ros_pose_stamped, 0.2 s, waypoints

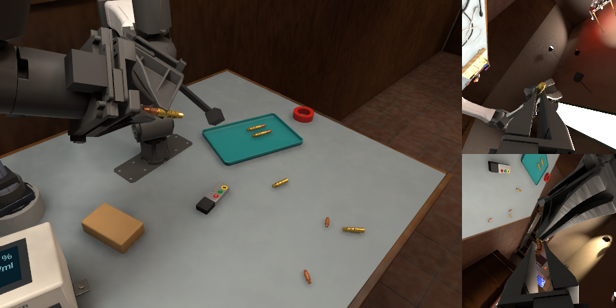R 289 111 307, 27 88 -39, -57 47 68, 19. L 286 142 294, 60 -79 14, 34 40 85, 9. Camera 584 -111 527, -46 64 -62, 79 62 5
right_pose: {position: {x: 0.2890, y: 0.1113, z: 0.3065}, orientation: {x: -0.186, y: 0.812, z: 0.479, w: 0.275}}
right_gripper: {position: 0.0186}
left_pose: {position: {x: 0.2864, y: 0.1423, z: 0.2941}, orientation: {x: 0.544, y: 0.369, z: 0.041, w: 0.752}}
left_gripper: {position: 0.0089}

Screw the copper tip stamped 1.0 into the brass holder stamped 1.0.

right_pose: {position: {x: 0.2895, y: 0.1119, z: 0.3034}, orientation: {x: -0.367, y: 0.739, z: 0.433, w: 0.362}}
left_gripper: {position: 0.0044}
